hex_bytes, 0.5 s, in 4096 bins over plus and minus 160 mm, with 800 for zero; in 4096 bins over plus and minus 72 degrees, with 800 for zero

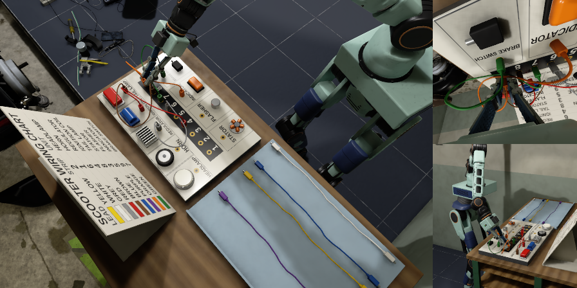R -214 886 631, -54 75 -38, 60 2 -80, 13. Base. Camera 945, 1 91 41, 100 -1 0

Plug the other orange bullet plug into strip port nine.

7D47F47BF8018097FEFFF800800800
